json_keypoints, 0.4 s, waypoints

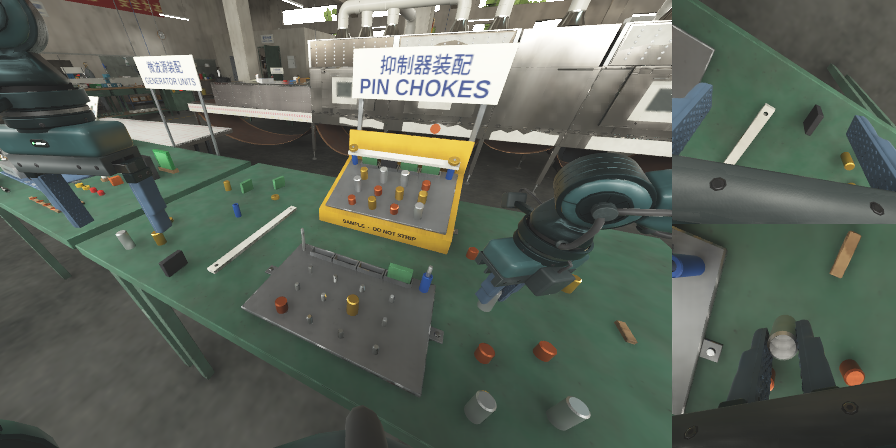R 383 -226 920, 16 4 -99, 25 -97 0, 21. L 340 326 1060, 0 0 -100, 0 100 0, 110. Base. Head 6 34. Camera 117 9 1227, 82 8 -57, 10 -99 0
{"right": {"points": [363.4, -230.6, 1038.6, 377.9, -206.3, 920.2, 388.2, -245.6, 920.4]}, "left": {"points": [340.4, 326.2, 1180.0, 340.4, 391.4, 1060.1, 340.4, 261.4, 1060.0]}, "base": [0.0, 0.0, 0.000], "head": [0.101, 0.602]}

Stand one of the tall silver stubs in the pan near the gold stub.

{"right": {"points": [377.0, -88.2, 1047.1, 391.9, -70.9, 928.8, 399.2, -89.6, 928.7]}, "left": {"points": [340.5, 326.6, 1179.9, 340.4, 391.6, 1060.0, 340.4, 261.6, 1059.9]}, "base": [0.0, -0.1, 0.000], "head": [0.102, 0.602]}
